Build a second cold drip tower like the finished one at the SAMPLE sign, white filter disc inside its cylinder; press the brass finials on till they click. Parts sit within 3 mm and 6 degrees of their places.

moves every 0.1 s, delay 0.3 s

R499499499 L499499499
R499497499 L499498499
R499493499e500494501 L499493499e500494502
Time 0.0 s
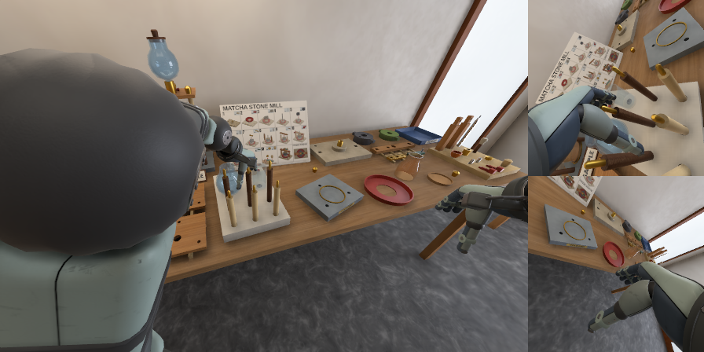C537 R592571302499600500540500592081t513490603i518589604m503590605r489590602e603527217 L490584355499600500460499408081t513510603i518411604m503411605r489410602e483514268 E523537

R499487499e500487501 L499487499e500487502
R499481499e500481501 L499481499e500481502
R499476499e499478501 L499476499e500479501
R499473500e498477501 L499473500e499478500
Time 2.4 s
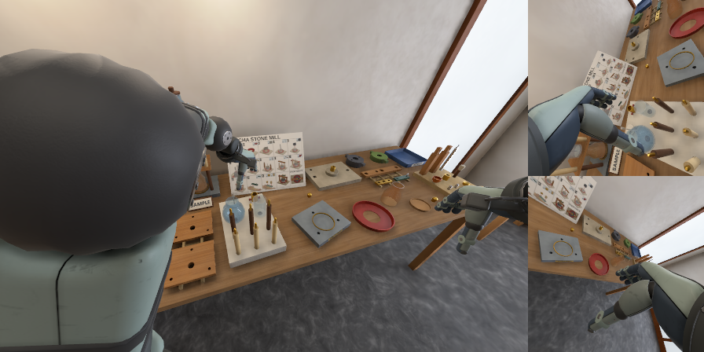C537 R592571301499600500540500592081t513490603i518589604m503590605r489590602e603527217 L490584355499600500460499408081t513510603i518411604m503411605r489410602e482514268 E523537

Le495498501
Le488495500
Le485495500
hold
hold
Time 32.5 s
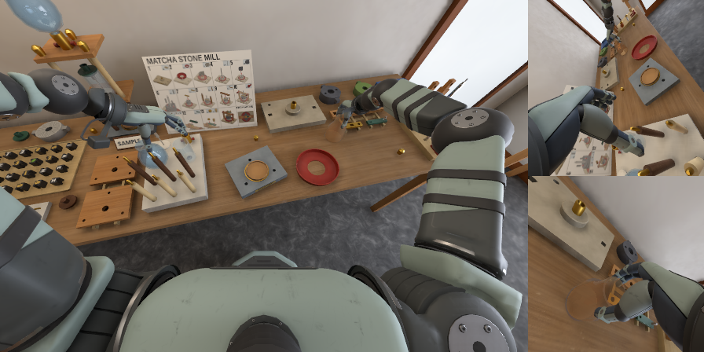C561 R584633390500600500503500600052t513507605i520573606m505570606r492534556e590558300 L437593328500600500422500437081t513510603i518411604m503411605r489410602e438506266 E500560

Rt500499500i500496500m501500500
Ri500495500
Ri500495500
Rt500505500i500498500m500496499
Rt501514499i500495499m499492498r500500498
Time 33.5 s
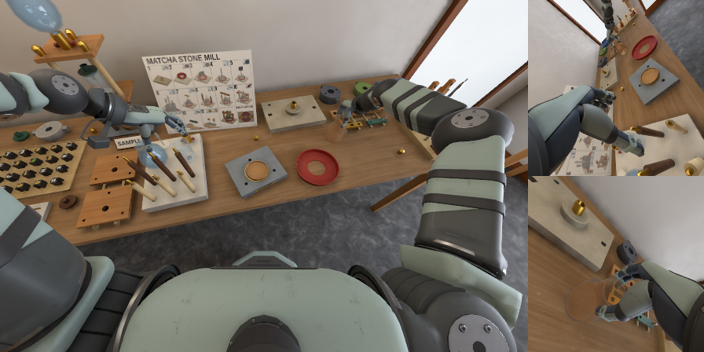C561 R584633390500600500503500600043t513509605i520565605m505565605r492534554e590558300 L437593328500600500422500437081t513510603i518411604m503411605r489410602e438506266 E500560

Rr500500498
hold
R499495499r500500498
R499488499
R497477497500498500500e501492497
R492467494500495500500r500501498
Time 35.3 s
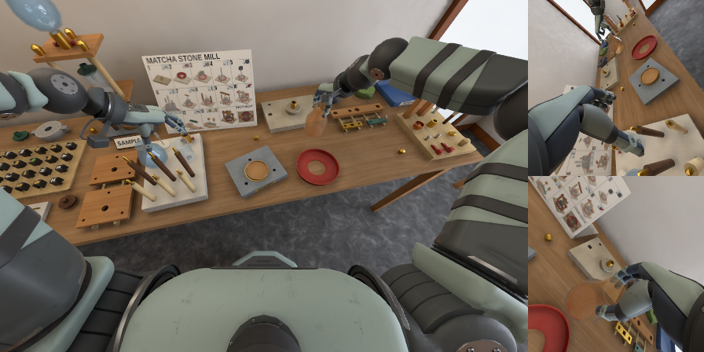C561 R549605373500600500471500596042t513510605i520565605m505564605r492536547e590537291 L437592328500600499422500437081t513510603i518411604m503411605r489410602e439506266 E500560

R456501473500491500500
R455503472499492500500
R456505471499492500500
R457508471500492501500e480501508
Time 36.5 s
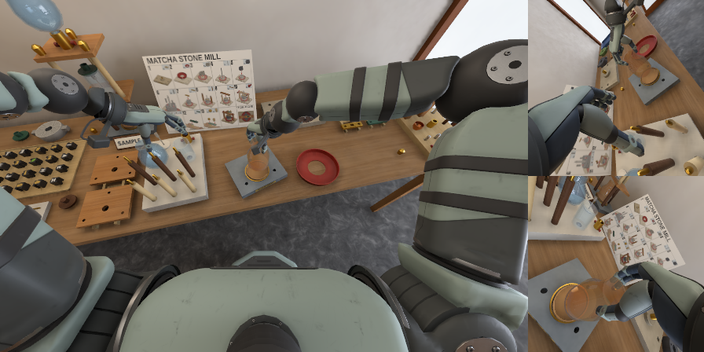C561 R497614341500600500439500579042t513510605i520565605m505564605r492536547e570535298 L437593328500600500422500437081t513510603i518411604m503411605r489410602e439506266 E500560

R501499499
hold
R501499499
hold
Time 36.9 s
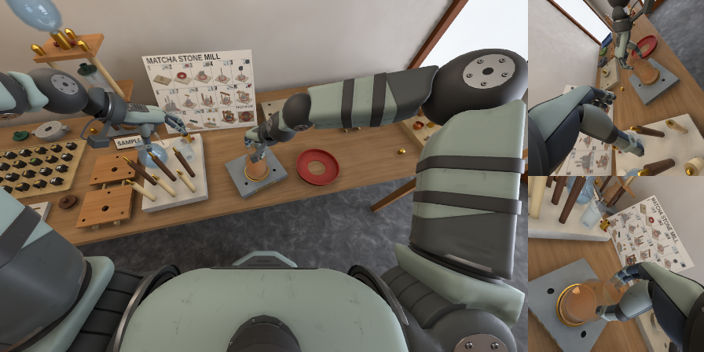C561 R496619340500600500437500578042t513510605i520565605m505564605r492536547e569537300 L437592328500600500422500437081t513510603i518411604m503411605r489410602e439506266 E500560

hold
hold
hold
hold
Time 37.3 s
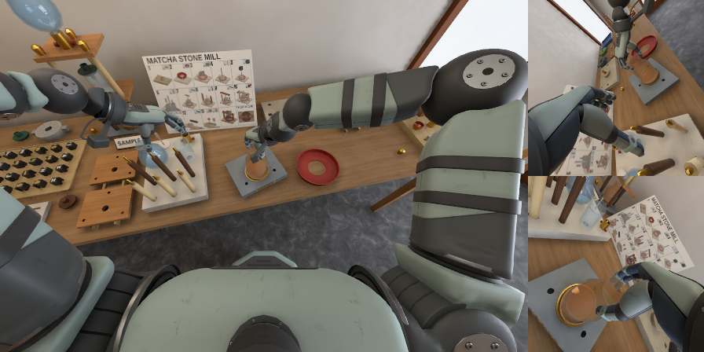C561 R496619340500600500437500578042t513510605i520565605m505564605r492536547e569537300 L437592328500600500422500437081t513510603i518411604m503411605r489410602e439506266 E500560

hold
R501499500
hold
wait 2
R501498498
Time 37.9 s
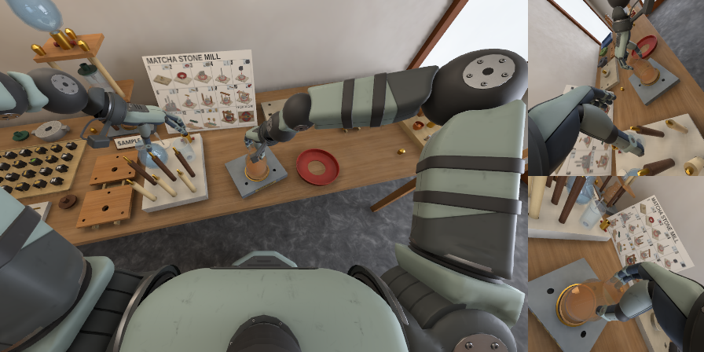C561 R496619340500600500437500578042t513510605i520565605m505564605r492536547e569537300 L437592328500600499422500437081t513510603i518411604m503411605r489410602e439506266 E500560

R501499498501500500500
R501502498502500499500
R501505498
R501505499
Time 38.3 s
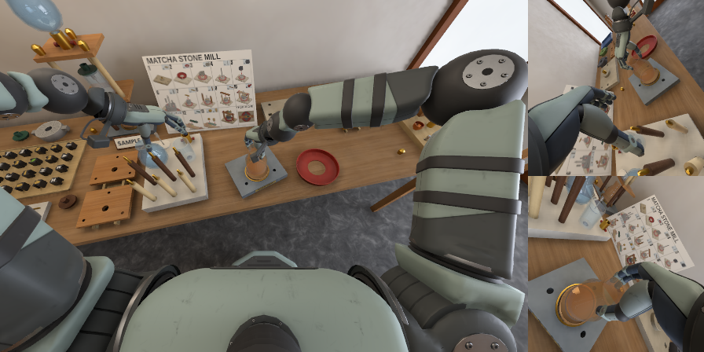C561 R496619340500600500437500578042t513510605i520565605m505564605r492536547e569537300 L437592328500600499422500437081t513510603i518411604m503411605r489410602e439506266 E500560

R501505499
R501505499
R500505499
R500504499
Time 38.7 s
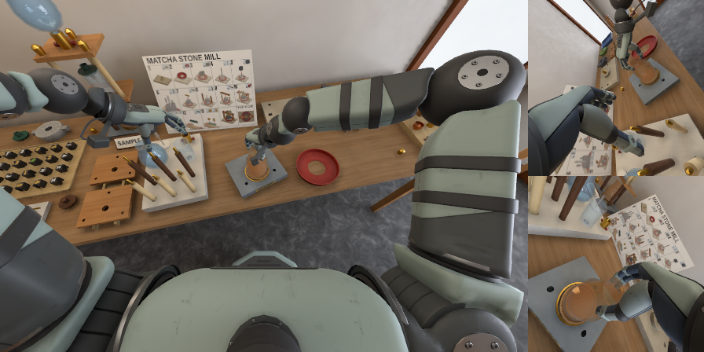C561 R496621340501600501437500578042t513510605i520565605m505564605r492536547e568538300 L437592328500600500422500437081t513510603i518411604m503411605r489410602e439506266 E500560

R501503499
hold
hold
hold
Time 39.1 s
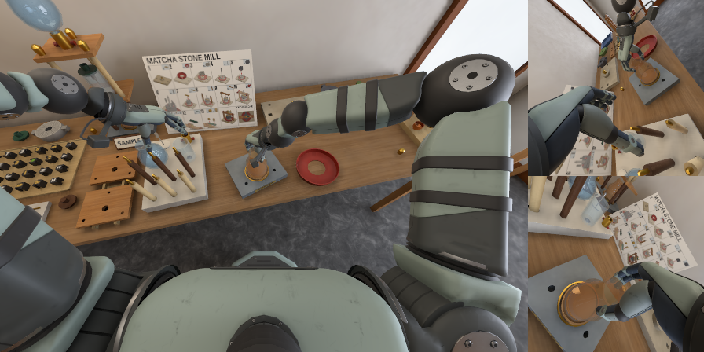C561 R496624340501600501437500578042t513510605i520565605m505564605r492536547e568539301 L437592328500600499422500437081t513510603i518411604m503411605r489410602e439506266 E500560

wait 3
Li501500500r500506501
Lm501500500r500528499
Li502500500r501552479
Lm502500500r502549457
Lr501529459
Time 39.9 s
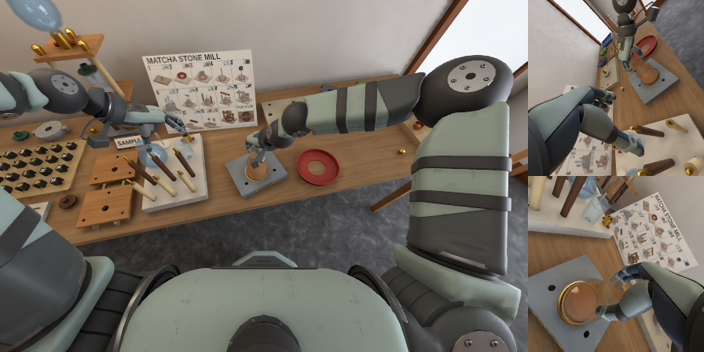C561 R496624340501600501437500578042t513510605i520565605m505564605r492536547e568540301 L437592328500600499422500437081t513510603i518411604m503411605r489411602e439506266 E500560

Lr500505475
Lr501501492
Lr500500495
Rt501513499i499493499m500494499 L500499499501499500500t500497501i500506501m500503500r500500496
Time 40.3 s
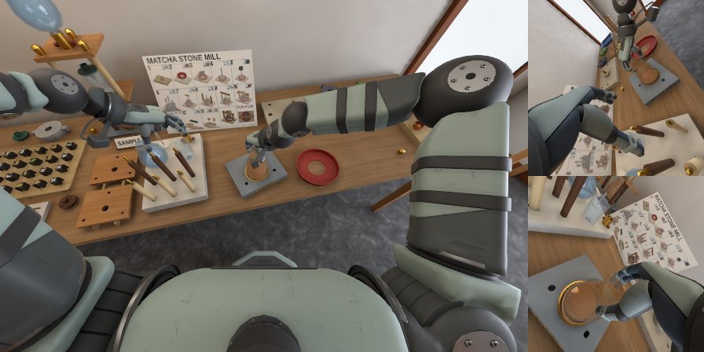C561 R496624340501600501437500578042t513510605i520565605m505564605r492536547e568540301 L437592328500600499422500437081t513510603i520411604m505411605r491467563e439506266 E500560

Rt500501500i500499500m500499500 L499499501501497500500t500494501i500509501m500507500r500499497
Rt500499500i500501500m500501500 L498499502500494500500t500491501i500511501m500510500
L497500503500493500500t500489500i500511500m500511500
R501496499t500499500i500501500m500501500 L495501504500492500500t500489500i500511500m500511500
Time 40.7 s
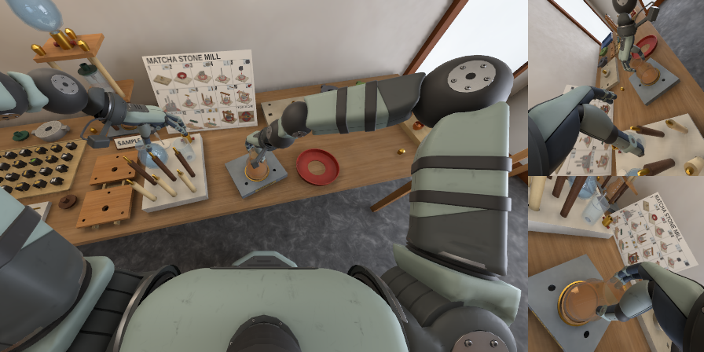C561 R496624340501600501437500578043t513509605i520565605m505565605r492536547e568540301 L437592328500600500423500437081t513509604i520415605m505412605r491467556e439506266 E500560

R501489499i500501500m500501500 L494503504500491500500t500489500i500511500m500511500
R501481499t500496500i500505500m500504500 L494505503500490500500t500489500i500506500m500511500
R503475498500498500500t500494500i500509500m500509500r500499504 L495507502500490501500t500494500i500504500m500505500
R509472501500496500500t500493500i500510500m500511500r500498505 L497509501500491501500t500496500i500503500m500505500
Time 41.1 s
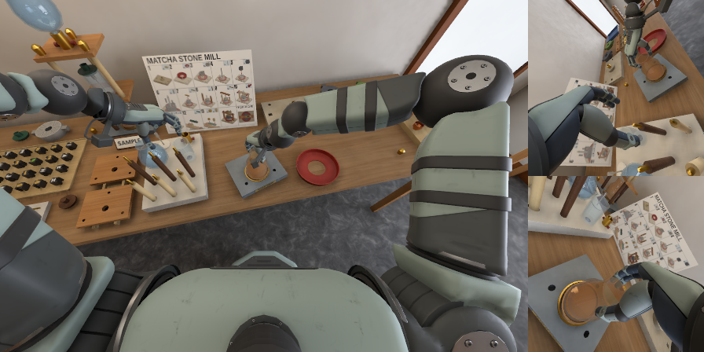C561 R496624340501600501437500578047t512507605i520567605m505566606r492536547e568539301 L435593330500600500429500430060t513498604i520427605m505424605r491466555e439506266 E500560

R522471505500493500500t500496500m500508500r500499507 L499511499500491500500t500496500i500503500m500503500
R534472509500490500500e537497486 L501510498500491500500t500496500
R544475511500488500500r500500503 L502505498500493500500t501481496i499510498m500510497r500500498
R550478512500488500500r500500502 L502501498500496501500t500499500i500501500m500501500r501500500
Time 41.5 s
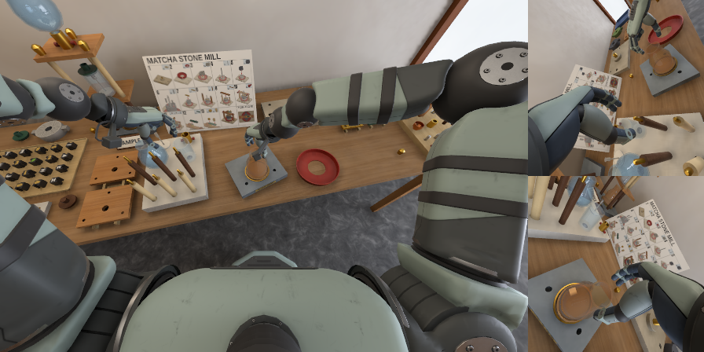C561 R498614340501600501435500576060t512502605i520575605m505574606r492534550e571534298 L433596331500600500440500420043t513489604i520434606m505433605r491466555e441506267 E500560

R551481512500487500500 Lr500500501
R551484512500487500500 Li501495501
R551486511499486500500t500501500
R551486510499486500500
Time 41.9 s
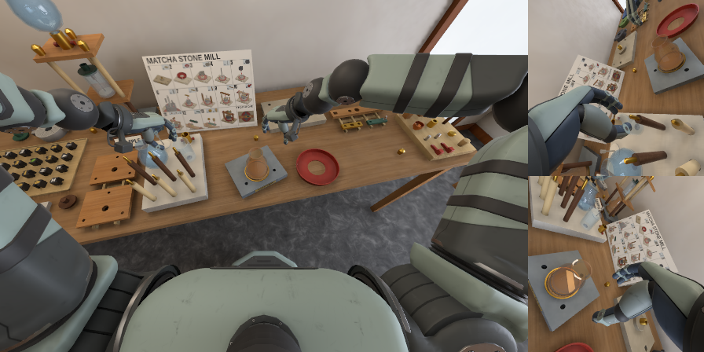C561 R515604345501600501424500565065t512500605i520578605m505578606r492534555e587533290 L433599331500600500448500415024t513477603i519441605m505440604r492466554e442506268 E500560

R550487509500487500500
R546487508500488500500 L500500499
R538489506500491499500
R528491504500494499500
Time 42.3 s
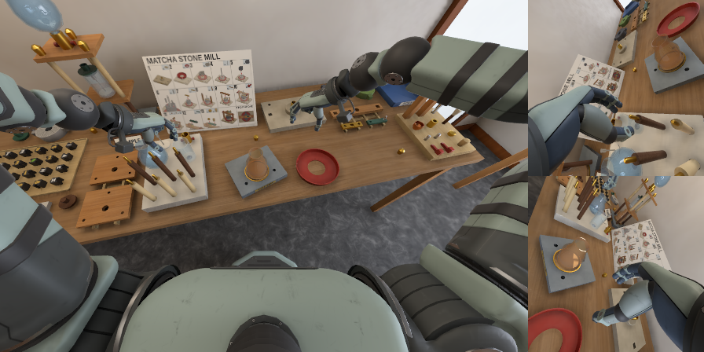C561 R540597351500600501411500546064t512501605i520578605m505578606r492534555e600534282 L433599331499600500448499414037t513485604i520436606m505436605r491466556e442506268 E500560

R519493503500496500500
R511495502500498500500
R505498500
hold
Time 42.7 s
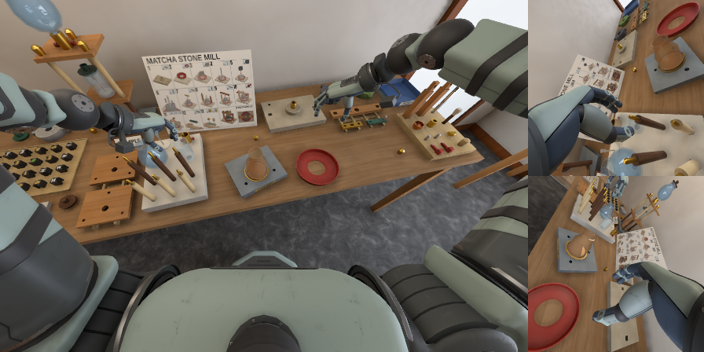C561 R555593354500600501406500535064t512501605i520578605m505578606r492534555e600534281 L433599331499600500448499415037t513485604i520436606m505436605r491466556e442506268 E500560

hold
hold
hold
hold
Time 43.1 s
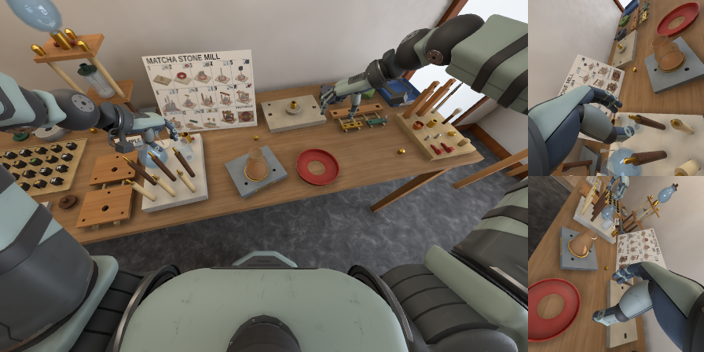C561 R557592354500600501406500533064t512501605i520578605m505578606r492534555e600534281 L433599331499600500448499415037t513485604i520436606m505436605r491466556e442506268 E500560

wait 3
R499499499 L501499499
hold
R499500499
hold
hold
L499507499
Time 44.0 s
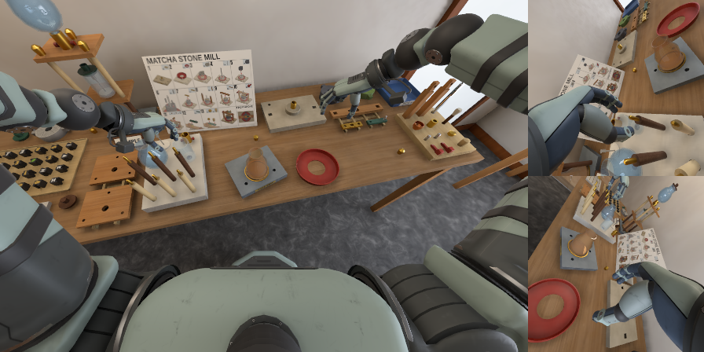C561 R557592354500600501406500533064t512501605i520578605m505578606r492534555e600533281 L433599331499600500448499415037t513485604i520436606m505436605r491466556e443506268 E500560

L499516499500499499500
L499523499
L499526499
L500526499
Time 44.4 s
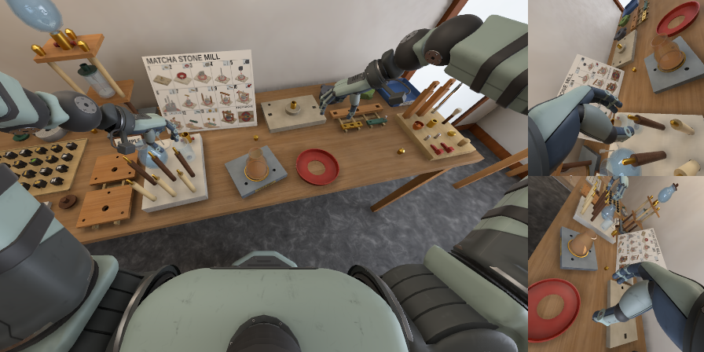C560 R556592354500600501406500533064t512501605i520578605m505578606r492534555e600534281 L433602331500600500449500414037t513485604i520436606m505436605r491466556e441507270 E500560

L500524499
L500517499
L500511499
L500505499
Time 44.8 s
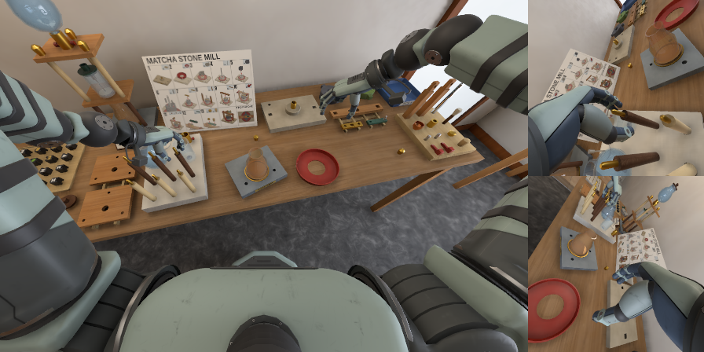C561 R556592354500600501406500534064t512501605i520578605m505578606r492534555e600534281 L433612331500600500449500414037t513485604i520436606m505436605r491466556e439510275 E500560

L500501499
hold
hold
Lt500494501i498502501m498502501
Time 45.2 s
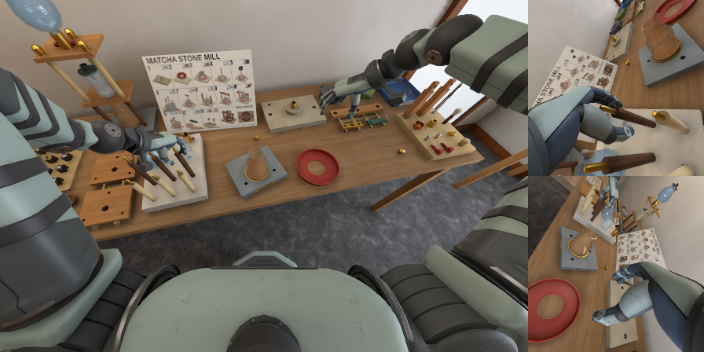C561 R556592354500600501406500534064t512501605i520578605m505578606r492534555e600534281 L433616331500600500449500414037t513485604i520436606m505436605r491466556e437513279 E500560

Lt500495501
Lt500494500i498503500m498503500
Lt500492500i499505500m499504500
Lt501492499i500505499
Lt501493500i500505500m500503500
Lt501492499i500505499m500504499
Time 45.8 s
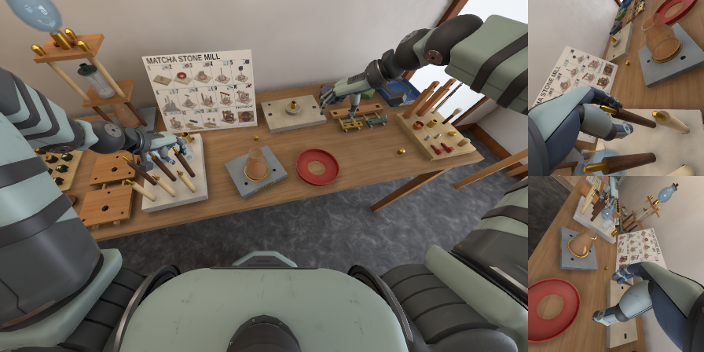C561 R556592354500600501406500534064t512501605i520578605m505578606r492534555e600534281 L433616331500600500449500414030t513481605i518438606m503438606r491466556e437513279 E500560

Lt501493499m500504499
Lt501492498
Lt501490498i499504499
Lt500490497i499505499
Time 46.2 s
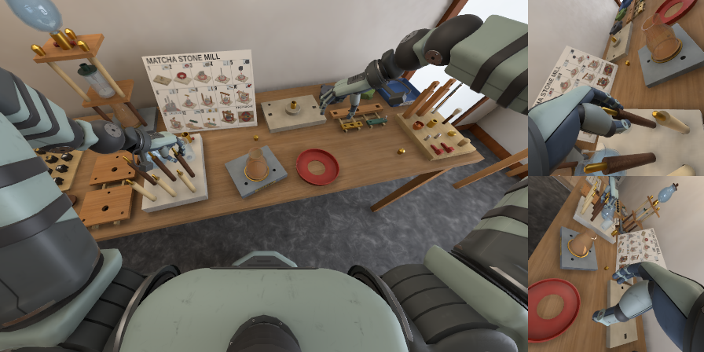C561 R556592354500600501406500534064t512501605i520578605m505578606r492534555e600534281 L433616331500600500449500414017t514472605i518443606m503442606r491466556e437513279 E500560

Lt499490497
Lt499490497i500505499
Lm501501500e489499495
Lm501502500e475497487
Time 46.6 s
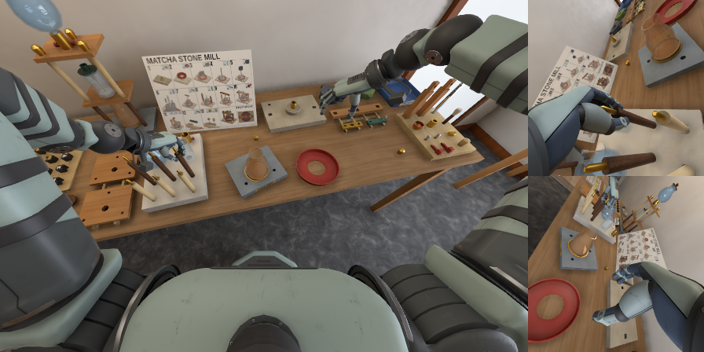C561 R556592354500600501406500534064t512501605i520578605m505578606r492534555e600534281 L433616331500600500449500414012t513468604i517442606m503445605r491466556e437513279 E500560

R499499498 L499500498e467498483
Re499503504 Le466501482
Le466504483
Le466507484
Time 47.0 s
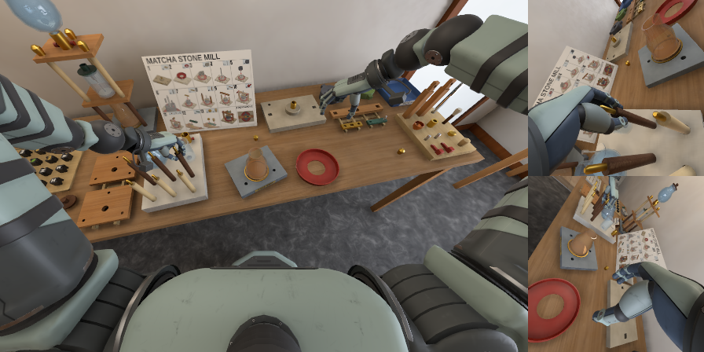C561 R556592354500600501406500534064t512501605i520578605m505578606r492534555e600534281 L433616331500600500449500414011t512467604i518442606m503444606r491466556e432512275 E500560

Le466510485
L501500499e467514486
Le468517487
Le469519488
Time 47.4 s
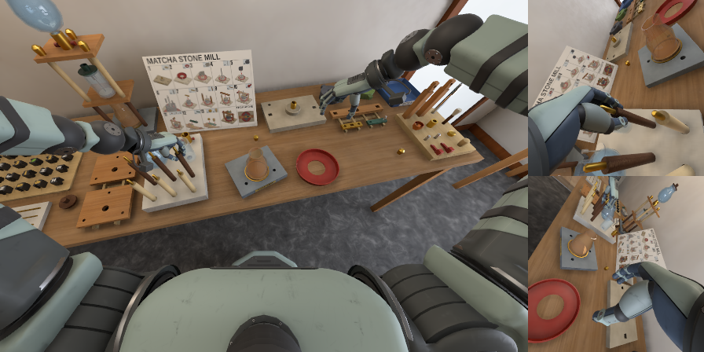C561 R556592354500600501406500534064t512501605i520578605m505578606r492534555e601534281 L433617331500600500449500414011t512467604i518442606m504444606r491466556e418514268 E500560

Le470522490
Le472524492
Le474526493
Le476528494
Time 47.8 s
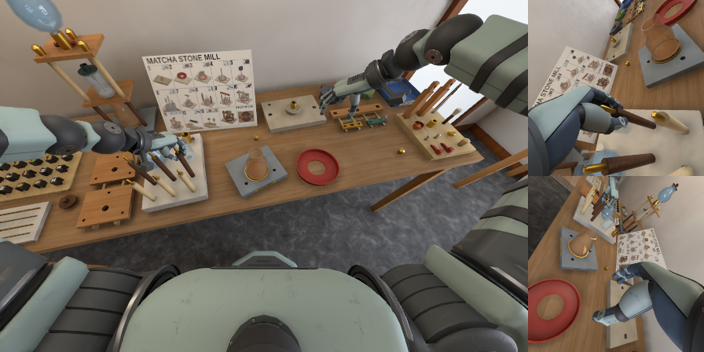C561 R556592354500600501406500534064t512501605i520578605m505578606r492534555e601534281 L433616331500600500449500414011t512467604i518442606m504444606r491466556e403520261 E500560

Le478529496
Le481529498
Le484529500
Le486528500
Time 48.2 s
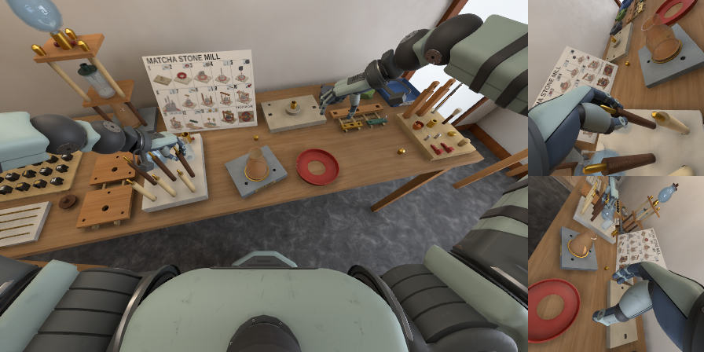C561 R556592354500600501406500534064t512501605i520578605m505578606r492534555e601534281 L433616331500600500449500414011t512467604i518442606m504444606r491466556e389534256 E500560

Le489526501
Le491524502
Le493522503
L500498499e495516502
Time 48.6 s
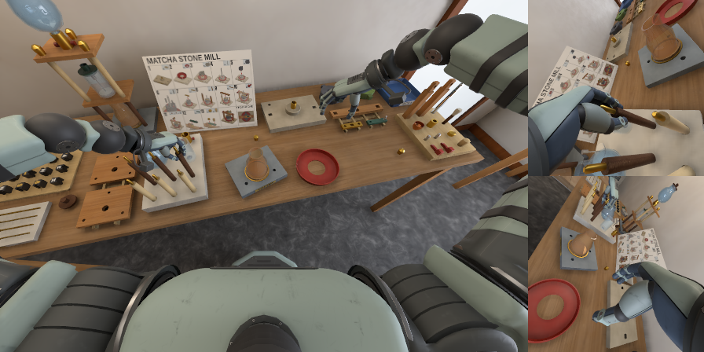C561 R556592354500600501406500534064t512501605i520578605m505578606r492534555e601534281 L433616331500600500449500414011t512467604i518442606m504444606r491466556e384544255 E500560

L500491499
L500483499
L502476499
L508474498500502500500
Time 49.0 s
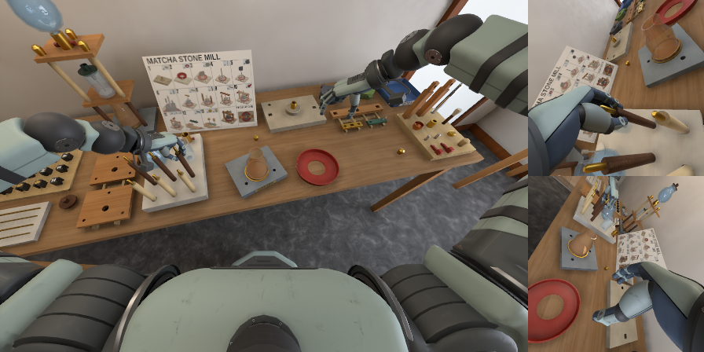C561 R556592354500600501406500534064t512501605i520578605m505578606r492534555e601534281 L433616331500600500449500414011t512467604i518442606m504444606r491466556e381553255 E500560

L519473498500503500500
L530473497500504500500
L541475494501504499500
L548478491501504499500
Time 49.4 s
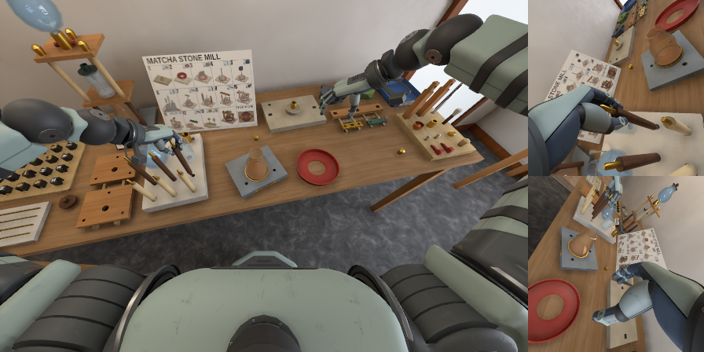C561 R556592354500600501406500534064t512501605i520578605m505578606r492534555e601534281 L435606331500600500447500415011t512467604i518442606m504444606r491466556e383548256 E500560

L550482489501505500500
L551484489500505500500
L551487488500505499500e526477520
L551488488501505499500e528480520
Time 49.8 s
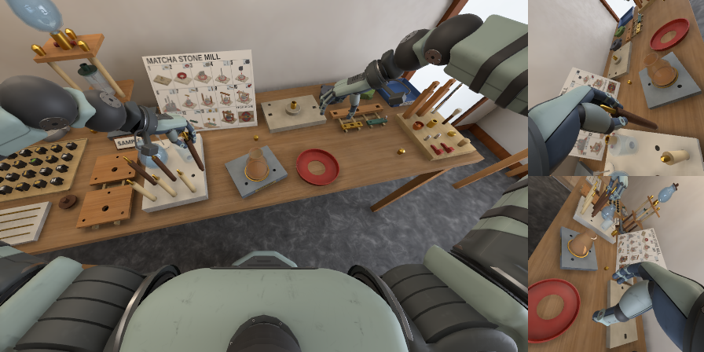C561 R556592354500600501406500534064t512501605i520578605m505578606r492534555e601534281 L450597329501600501443501418011t512467604i518442606m504444606r491466556e388539260 E500560

L551489490501505499500
L551490493501505499500
L552490496501506499500
L551491502501507499500
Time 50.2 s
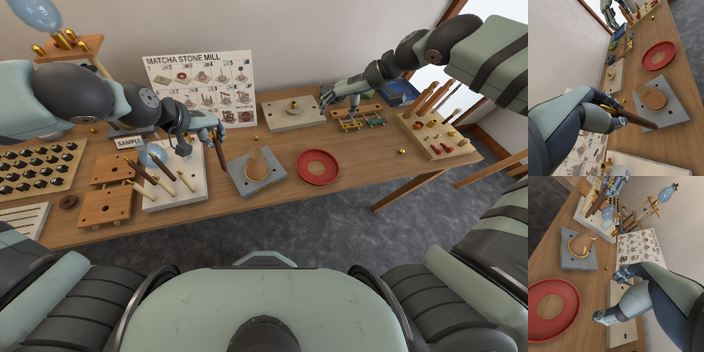C561 R556593354500600501406500534064t512501605i520578605m505578606r492534555e601534281 L472592325501600501437502422011t512467604i518442606m504444606r491466556e399528267 E500560

L548494512500507499500
L541501521501506499500
L530511526501506499500
L520522527501505499500
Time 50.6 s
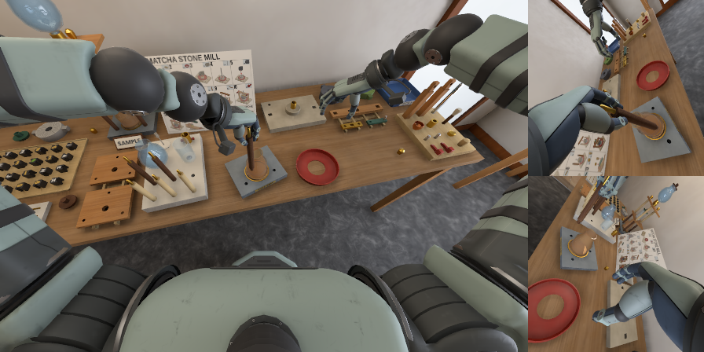C561 R556592354500600501406500534064t512501605i520578605m505578606r492534555e600534281 L495588324502600502430503428011t512467604i518442606m504444606r491466556e415520276 E500560

L511533523501504500500
L505539516501503500500
L501536508
L499530503
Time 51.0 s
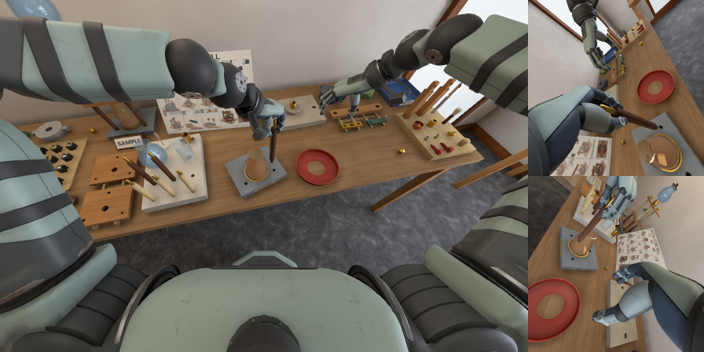C561 R556593354500600501406500534064t512501605i520578605m505578606r492534555e600534281 L509593334503600502424503435011t512467604i518442606m504444606r491466556e428522286 E500560

L499521500
L499512499
L499505498
hold
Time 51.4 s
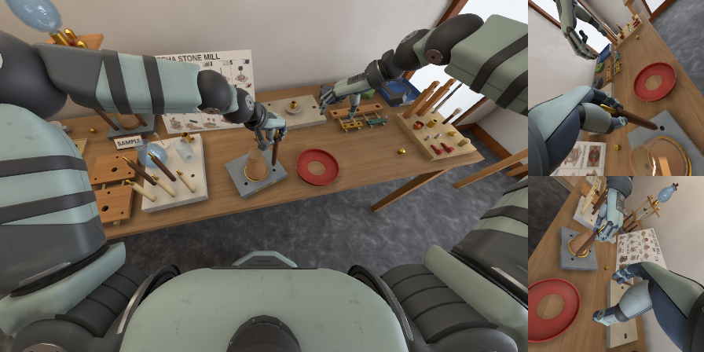C561 R556592354500600501406500534064t512501605i520578605m505578606r492534555e600534281 L511608339503600502423504437011t512467604i518442606m504444606r491466556e432530294 E500560

L499499499
hold
hold
hold
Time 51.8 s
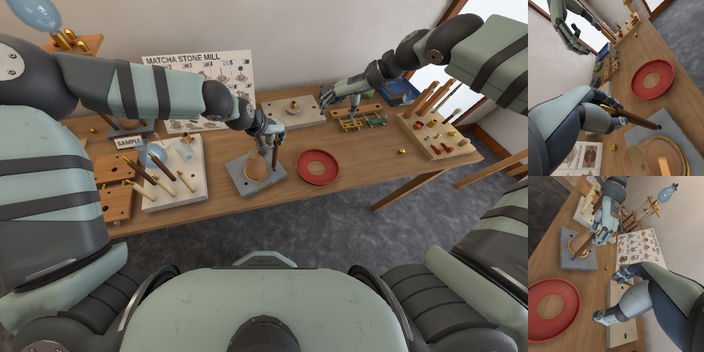C561 R556592354500600501406500534064t512501605i520578605m505578606r492534555e600534281 L511612339503600503423504437011t512467604i518442606m504444606r491466556e433532295 E500560

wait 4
L500502498500501499500
L500505497
L499506498500501499500
L499506498
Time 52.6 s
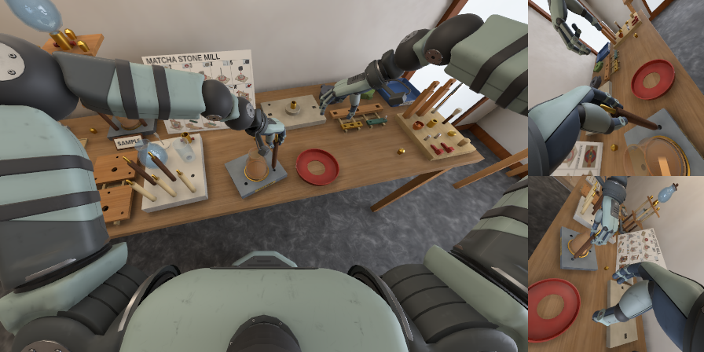C561 R556592354500600501406500534064t512501605i520578605m505578606r492534555e600534281 L511612339503600503423504437011t512467604i518442606m504444606r491466556e433532295 E500560

L499505499
L500505499
L500505499
L499504498
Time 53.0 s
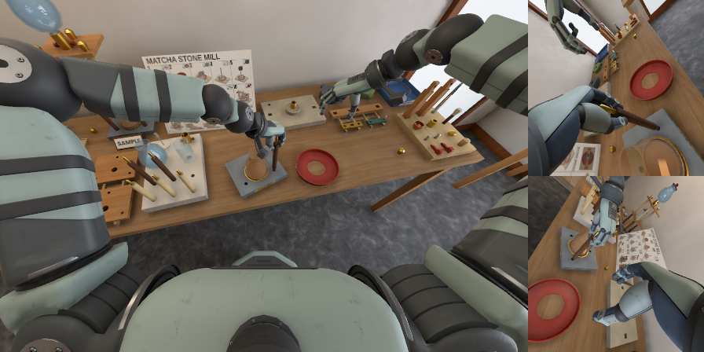C561 R556592354500600501406500534064t512501605i520578605m505578606r492534555e600534281 L511614338504600502422505438011t512467604i518442606m504444606r491466556e432533296 E500560

hold
L499500499
hold
hold
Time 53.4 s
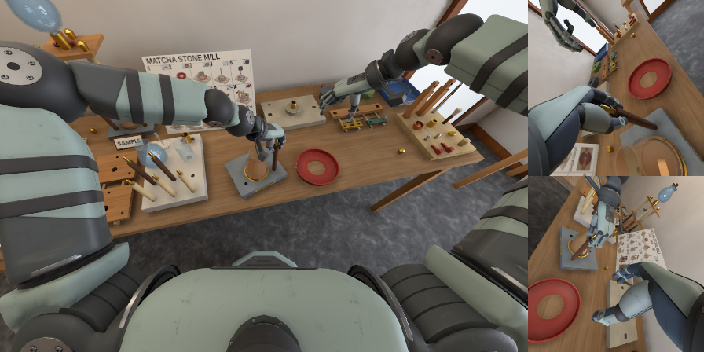C561 R556592354500600501406500534064t512501605i520578605m505578606r492534555e600534281 L511616338504600502422505438011t512467604i518442606m504444606r491466556e432534297 E500560

L499503499
L499506499
L499507499
L499505499
L499503499
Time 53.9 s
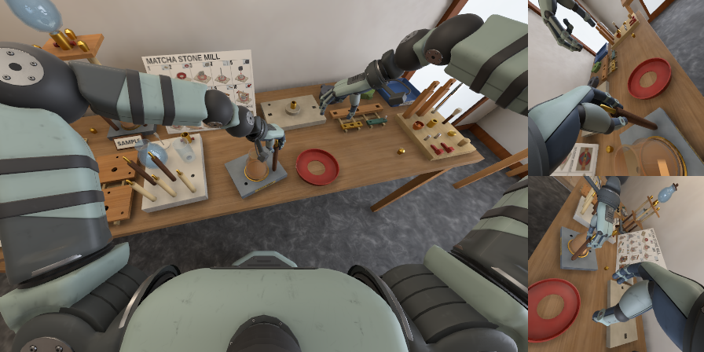C561 R556592354500600501406500534064t512501605i520578605m505578606r492534555e600534281 L511617338504600502422505438011t512467604i518442606m504444606r491466556e432535297 E500560

hold
hold
hold
L499500499
